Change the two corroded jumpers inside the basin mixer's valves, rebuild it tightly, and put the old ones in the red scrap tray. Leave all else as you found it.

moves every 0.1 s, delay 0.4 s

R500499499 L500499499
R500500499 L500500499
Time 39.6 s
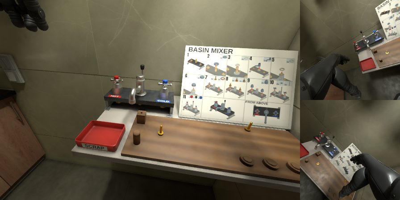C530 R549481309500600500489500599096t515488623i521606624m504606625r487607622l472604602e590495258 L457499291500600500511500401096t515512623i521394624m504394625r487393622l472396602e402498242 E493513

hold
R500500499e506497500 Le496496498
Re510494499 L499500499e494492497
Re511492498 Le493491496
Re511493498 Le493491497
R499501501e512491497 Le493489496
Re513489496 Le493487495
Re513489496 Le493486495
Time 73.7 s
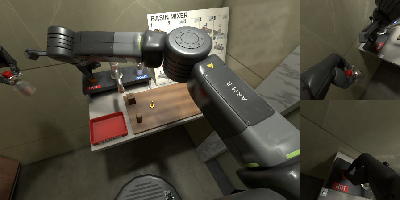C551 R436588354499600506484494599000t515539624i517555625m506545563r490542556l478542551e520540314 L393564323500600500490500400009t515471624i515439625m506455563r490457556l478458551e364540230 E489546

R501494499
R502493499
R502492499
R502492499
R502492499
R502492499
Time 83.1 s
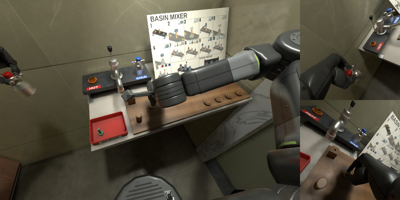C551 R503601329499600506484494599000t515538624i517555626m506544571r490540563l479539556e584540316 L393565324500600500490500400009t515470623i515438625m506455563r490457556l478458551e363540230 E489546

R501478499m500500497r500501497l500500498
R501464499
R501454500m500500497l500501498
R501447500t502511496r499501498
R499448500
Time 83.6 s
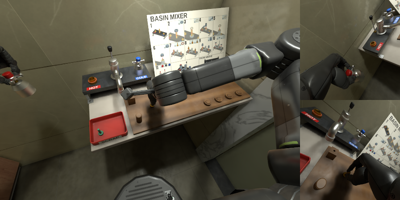C551 R502597329499600506484494599000t515538624i517555626m506544567r490540559l479539553e585538315 L393565324500600500490500400009t515470623i515438625m506455563r490457556l478458551e363540230 E489546

R492453503m500501498r500501499l500501499e492474494
R482461507
R469474513m500501499r500502499
R459486518
R454493520 Lt502482494
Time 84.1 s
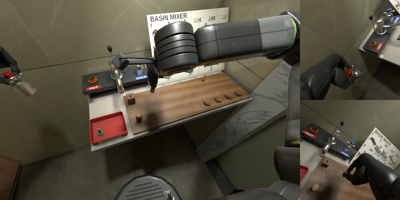C551 R501572330499600506484494599000t515538624i517555626m506544563r490541556l478541551e585525311 L393565324500600500490500400009t515470623i515438625m506455563r490457556l478458551e363540230 E489546

R453495520
R454495520
R454495520
R454496520
R454499519
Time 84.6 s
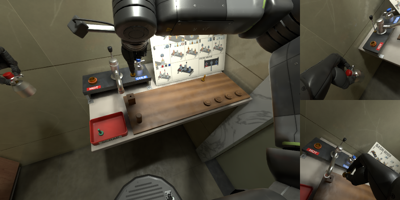C551 R479564339499600505484495599000t515538624i517555626m506545562r490543556l478541551e564520315 L393565324500600500490500400009t515470623i515438625m506455563r490457556l478458551e364540230 E489546

R454506518
R456513515
R460519511
R465522508
R474519505
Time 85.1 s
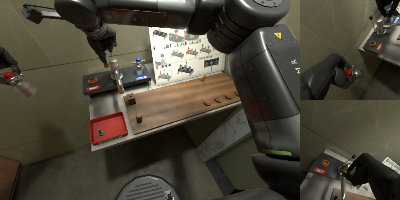C551 R454564350500600505484495599000t515538624i517555626m506545562r490543556l478541551e538522315 L393565324500600500490500400009t515470623i515438625m506455563r490457556l478458551e364540230 E489546

R483513503
R493506501
hold
hold
hold
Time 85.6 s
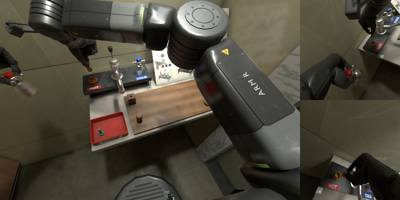C551 R437573354499600505484495599000t515538624i517555626m506545562r490543556l478541551e520529312 L394565324500600500490500400009t515470623i515438625m506455563r490457556l478458551e364540230 E489546

hold
R500504500
R500511500e497512502
R500516499e497518504
R501517499
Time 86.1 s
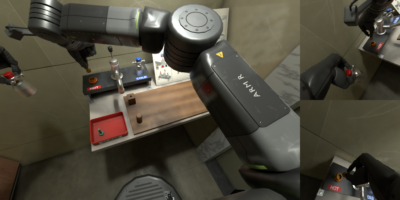C551 R436574355499600506484494599000t515538624i517555626m506545562r490543556l478541551e520530312 L393565324500600500490500400009t515470623i515438625m506455563r490457556l478458551e364540230 E489546

R502516499
R502514499
R502512499
R501509499
R501507499
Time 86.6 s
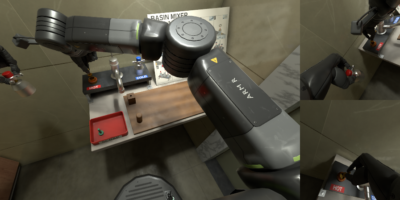C551 R436582354499600506484494599000t515538624i517555626m506545562r490543556l478541551e520535313 L394564324500600500490500400009t515470623i515438625m506455563r490457556l478458551e364540230 E489546

R501506499t503510497e497511501
R501504499e498512501
R502502499t502508497i501492497e499509501
R502500499t500503499i500497499
R501500499t499500500i500501500
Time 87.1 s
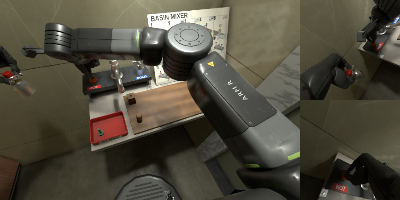C551 R436587355499600506484494599000t515538624i517555626m506545562r490543556l478541551e520539314 L394564324500600500490500400009t515470623i515438625m506455563r490457556l478458551e364540230 E489546

Rt499499500i500501500
Rt499498500i500502500
Rt500497500i500502500
Rt500494500i500506500m500500502r500499501l500499501
R502499499i499505500r500499502l501498503
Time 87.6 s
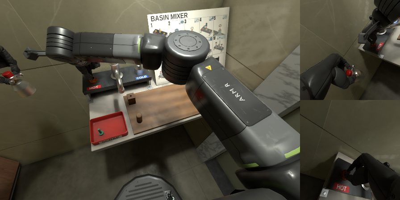C551 R436588355499600506484494599000t516537624i516557626m506545563r490543556l478541551e520542315 L393564324500600500490500400009t515470623i515438625m506455563r490457556l478458551e364540230 E489546

Rt500497500m500499507r500498506l500498505
R502497499m500497506r500499504
R501488499m500499507r500497504l500500502
R501477499m500500505r500499505l500501503
R502463499
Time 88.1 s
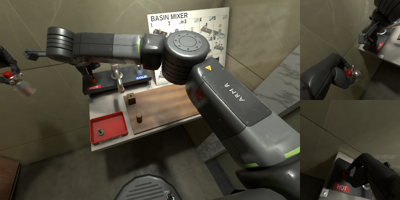C551 R436589354499600506484494599007t515531624i516562626m507545565r490542558l479539553e520542315 L393564324500600500490500400009t515470623i515438625m506455563r490457556l478458551e364540230 E489546

R505453498m500500502
R515452495l501500501
R526459491r500500501
R539473488
R548484485l500499501 L503498501
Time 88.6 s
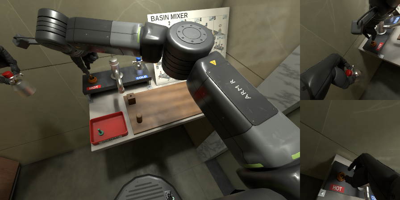C551 R436574354499600506484494599007t515531624i516563626m507543573r490540565l478540558e520534313 L394564324500600500490500400009t515470623i515438625m506455563r490457556l478458551e364540230 E489546

R552493484e549497511 L510498505500497501500
R552496484e546502509 L518498511500494501500
R552497485e547501505 L529498519500490501500
R553496486e548500501 L537499526500486501500e512480536
R554497487 L543499529500484501500e518477543
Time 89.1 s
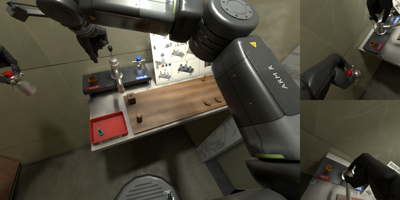C551 R456561348499600506484493598007t515531624i516563626m507543574r490540566l479539559e541526317 L395564325500600500492500400009t515470623i515438625m506455563r490457556l478458551e364539232 E489546

R554496488 L544497530500483501500e523476546
R554496489 L544499530500483501500e529480550
R552495489 L542498530500484502500e533480547
R550496490 L541499529500484502500e538482546
R546496491 L539499527500485501500e539485541
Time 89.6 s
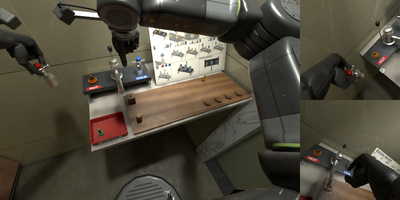C551 R484560341498600507484493598007t515531624i516563626m507543574r490540566l478539559e567527318 L413565338499600499517499401009t515470623i515438625m506455563r490457556l478458551e372529251 E489546

R536497493 L531507520500488500500
R523497494 L520515513501492501500
R510498496 L508520506
L501519501500499500500
L499517498
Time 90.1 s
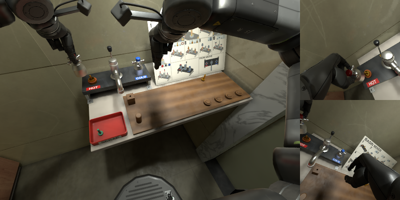C551 R508558336498600506484494599007t515531624i516563626m507543574r490540566l478539559e589530310 L433566353497600498543499410009t515470623i515438625m506455563r490457556l478458551e390521274 E489546

L500513498
L500511499
R501499499 L500510499t502486496i502514496
L500506499t501495499i501505499
L500502499t500501500i500499500
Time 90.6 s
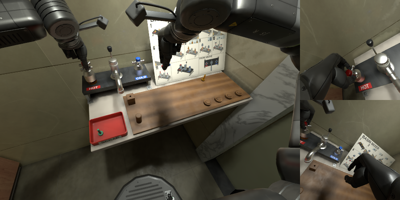C551 R511558336499600506484494599007t515531624i516563626m507543574r490540566l478539559e592530309 L436576355496600497546499411009t515470623i515438625m506455563r490457556l478458551e392525278 E489546

hold
Lt500502500i500499500
L501500499t500502500i500498500
Lt500506500i500494500m500500502r500501501l500501501
L500499498501500499500t500512500i500486499m500499504r500501502l500500503
Lt500514501i500484500m500501506r500502506l500501504
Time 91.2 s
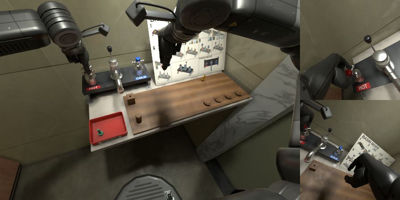C551 R511558336499600506484494599007t515531624i516563626m507543574r490540566l478539559e592530309 L436580355496600498546500411012t515472624i515436625m506455563r490457556l478458551e392527278 E489546

L500498498501500499500i500489500m500500506r500501504l501503504
L500498499501500499500m500501505r500502506l501502505
Lm500501505r500501505
L499499499500500499500
Lr500500502l500500502
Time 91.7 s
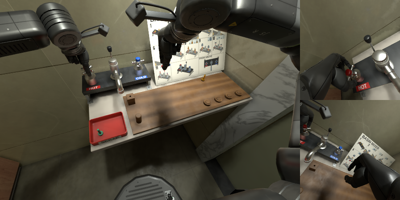C551 R511558336499600506484494599007t515531624i516563626m507543574r490540566l478539559e592531309 L436580355498600499546500411034t515486624i515420625m506455569r490459561l478460555e391527278 E489546

L500499499m500500501
hold
hold
hold
R499499499
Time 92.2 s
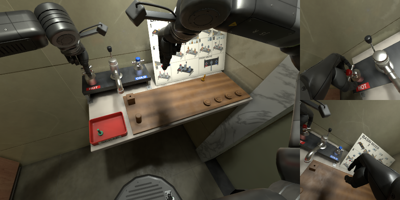C551 R511558336499600506484494599007t515531624i516563626m507543574r490540566l478539559e592531309 L436580355499600499546500411036t515488625i515419625m506456574r490460566l478461560e390527277 E489546

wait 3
L501498494505500501500
L503499491509500503500e494497493
R500499498 L505500491509500504500e499496497
L508501494507500504500e503496501
L510500498504500502500
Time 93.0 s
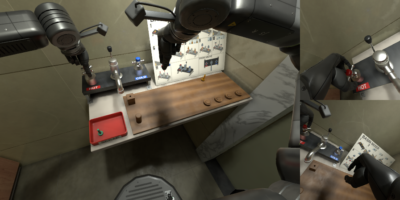C551 R510558336499600506484494599007t515531624i516563626m507543574r490540566l478539559e592530309 L436580355499600500546500411036t515488625i515419625m506456574r490460566l478461560e390527277 E489546

L511499499
L514499497
L515499492
L514499486
L511499481
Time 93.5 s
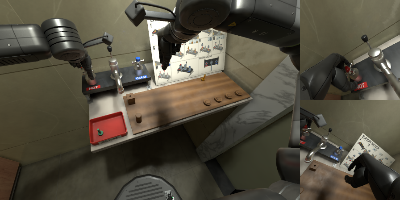C551 R510558336499600506484494599007t515531624i516563626m507543574r490540566l478539559e592530309 L439580352494599512546514412036t515488625i515419625m506456574r490460566l478461560e391526277 E489546

L503499478
L494499478
L486500483i500504501
L481500489e485501485
L478500497i500504500e486500485
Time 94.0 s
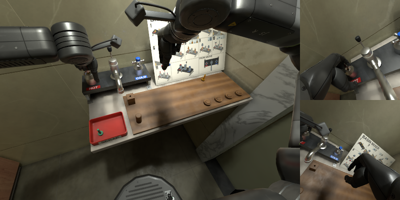C551 R510558336499600506484494599007t515531624i516563626m507543574r490540566l478539559e592530309 L445580347494599512546514412037t515488625i515417625m506456574r490460566l478461560e392525278 E489546

L479499505
L484499513
L490499518
L499499521i499497500
L507499520
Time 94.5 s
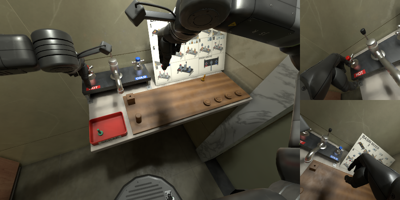C551 R510558336499600506484494599007t515531624i516563626m507543574r490540566l478539559e592530310 L438580341494599512545514412035t515488625i515421626m506456574r490460566l478461560e385525271 E489546

L515499515i499496500
L520499508i500496500
L522498500i500496500
L520499493i501498500e512494508
L516499485
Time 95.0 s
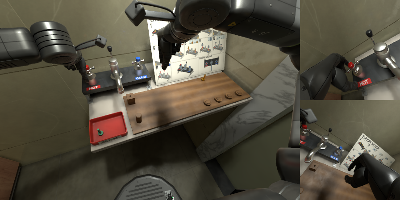C551 R510558336499600506484494599007t515531624i516563626m507543574r490540566l478539559e592530309 L435581350494599512546513412034t515488625i515422625m506456574r490460566l478461560e387527273 E489546

L510499480
L502499478i501502500
L494499478i501503500
L486499482i501505500
L481499489
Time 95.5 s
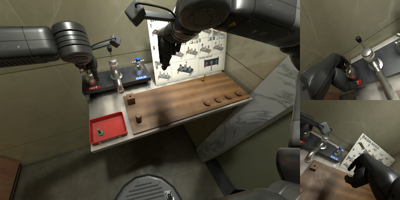C551 R510558336499600506484494599007t515531624i516563626m507543574r490540566l478539559e592530309 L445581348493599512546514412037t515488625i514415625m506456574r490460566l478461560e392525278 E489546

L478500498i500504500
L479500506i499502500e489502489
L484500514
L490499519
L499499520
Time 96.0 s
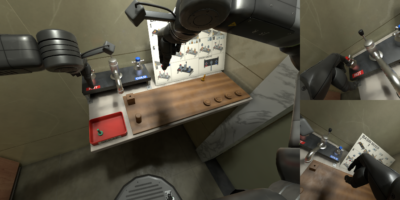C551 R510558336499600506484494599007t515531624i516563626m507543574r490540566l478539559e592530309 L439581340494599512545514412036t515488625i516419625m506456574r490460566l478461560e385526271 E489546

L508499519i499497500
L516499514
L520498508i500496500
L521498500e514495511
L520499492i501498500e510495507
